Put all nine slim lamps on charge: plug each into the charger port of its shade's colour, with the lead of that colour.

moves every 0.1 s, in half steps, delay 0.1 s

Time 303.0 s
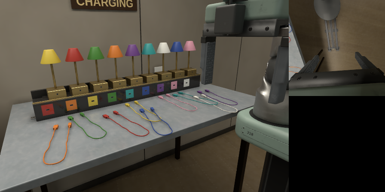C519 R537525323500600500550500413110e599439383

hold
B501500497
B505500488
B509500477
B514500466
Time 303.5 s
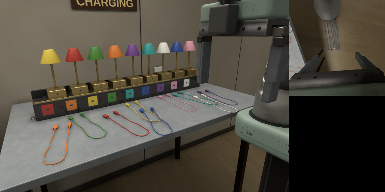C519 R532524325500600500547500412110e597439383

B518501455
B522502446
B526502438
B529504432
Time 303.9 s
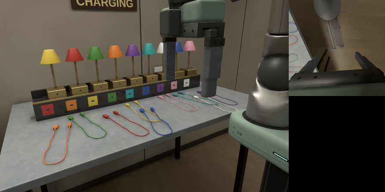C519 R516524334500600500535500406110e589439382

B530506427
B531508425
B531510424
B530512424
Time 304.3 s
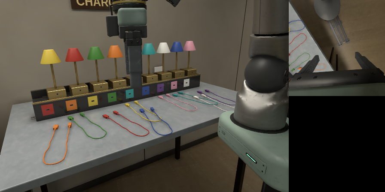C519 R491524350500600500513500401110e574439381

B528513427
B526513431
B523514437
B519513445
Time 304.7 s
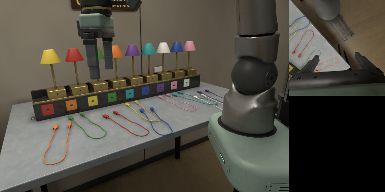C519 R471525370500600500488500401110e557439380

B515512453
B511510463
B508507474
B505504485
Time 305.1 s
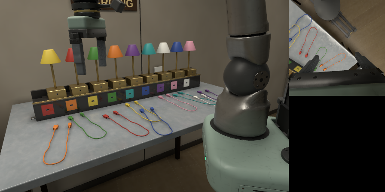C519 R465525379500600500477500403110e552439380

hold
hold
hold
hold
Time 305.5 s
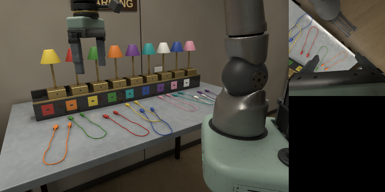C519 R464524381500600500475500403110e550439380

hold
R500506500
R500518500e500518500
R500532500e502536501
R500544500e500544500
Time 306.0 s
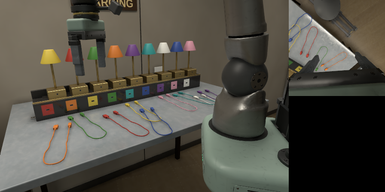C519 R464527381500600500475500403110e550440380

R500552500e497542500
R500548500e498540499
R500538500e500540500
R500538500e500540500
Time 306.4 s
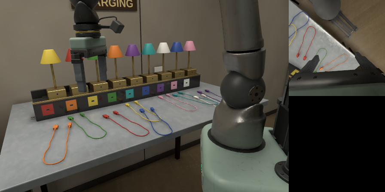C519 R464538381500600500475500403110e550452380

R500540500e500540500
R500540500e500540500
R500540500e500540500
R500538500e500540500
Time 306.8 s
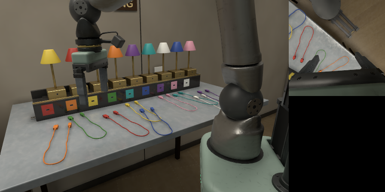C519 R464546381500600500475500403110e550459380

R500534500e502540501
R500524500e504538501
R500512500e503522500
hold
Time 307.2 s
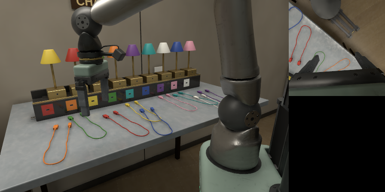C519 R464553381500600500475500403110e550468380

hold
hold
hold
R482510514503508503460
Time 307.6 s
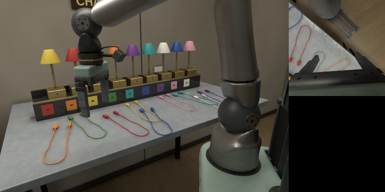C519 R464554381500600500475500403110e550468380

R465520528506518505460
R449528540508524507460
R438532549509530511460
R433536555511532512460
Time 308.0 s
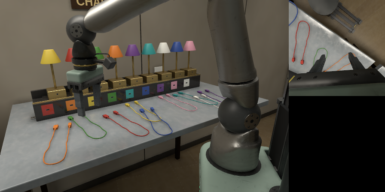C519 R453559389495600506458503409065e541471379

R433534555511532512464
R434534554511534512500
R434534554511534512500
R434534554511532512500
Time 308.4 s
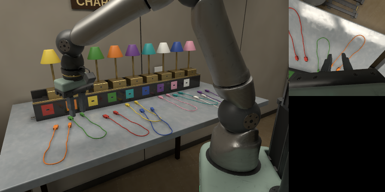C519 R439567402490598516436506423029e528476377

R434536554511532512500
R434534554511532512500
R434534554509532511500
R436534555509532511500
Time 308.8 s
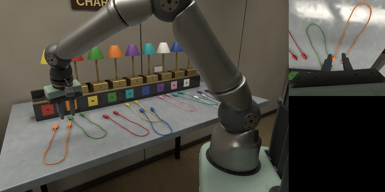C519 R424575414487596526419505442029e513486376

R437534554512532511500
R435532552512532511500
R438532549511530512500
R452526540508524509500
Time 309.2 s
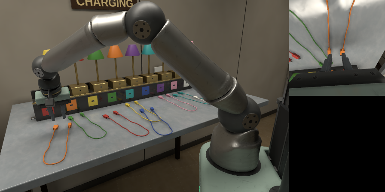C519 R410582426488592537407502464029e498500375

R468518528505518507500
R484508515
R496502505502502501500
hold
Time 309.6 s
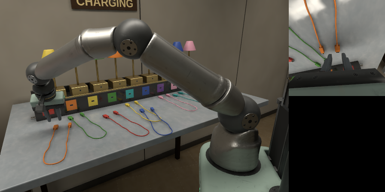C519 R405584430488591540404500472029e494505376

hold
R497520497500502500500
R494540498500504500500
R496544499
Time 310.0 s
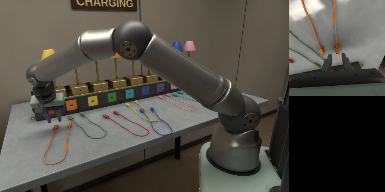C519 R405587429489591540404500473029e493506376

R499532502
R500520500
hold
hold
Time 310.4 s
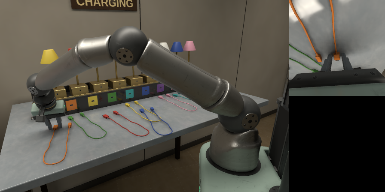C519 R405594429489591541404500474029e491509376

R500500500500500500471
R500500500
hold
hold
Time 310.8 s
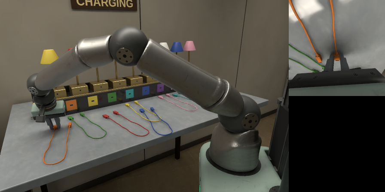C519 R405594429489591541404500474017e491509376

R500496500
R502476507
R508458518500498500500
R520462541500490500500
R528474562500480500500
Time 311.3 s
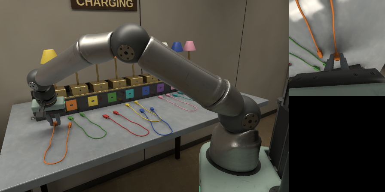C519 R406588432488591540404500472017e494505378

R535480579500474500500
R537482583500474500500
R530486572500478500500
R520492553500482500500
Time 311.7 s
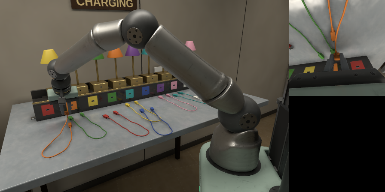C519 R414583449481591538411500455017e500497389

R507498538
R498504533500498500500
R495504517
hold
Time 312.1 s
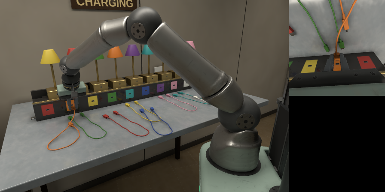C519 R415583457479591536414500449017e500497394

hold
hold
R494500510
R488498519
